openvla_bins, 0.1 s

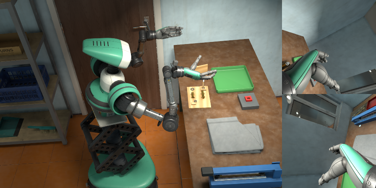R 359 -161 1756, 78 -57 26, 63 72 -30, 96, tips 15 -12 123, 21 106 124, 4 106 125, -13 107 122, -28 104 102. L 224 -393 2049, 76 24 -60, -63 47 -61, 93, tips 15 12 123, 19 -106 124, 4 -85 123, -13 -92 122, -28 -99 105. Base. Camera 1574, -10 -74 -67

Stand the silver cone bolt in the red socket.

128 128 128 128 128 128 255 128 128 128 128 128 128 128 128 128 128 128 128 128 128 128 128 128 128 128 128 128 188 128 128 128 128 128 128 128 130 121 129 129 113 129 139 108 128 128 128
